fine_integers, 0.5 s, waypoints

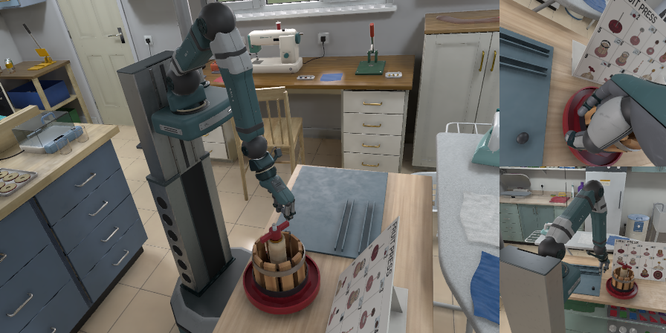R 486 -95 940, -16 7 -98, 94 -29 -17, 17, tips 16 24 124, 16 69 125, 6 43 73. Base. Camera 1038 -835 1699, -57 64 -53, 79 59 -14
48644,-9536,93973,-24058,-17691,1248,1676,1555,2427,12379,1584,6893,12453,592,4313,7325,0,0,0

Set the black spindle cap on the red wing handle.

45858,-6118,84554,-24274,-19659,-51,1717,1456,2422,12448,1465,6924,12514,587,4319,7430,-4,0,9
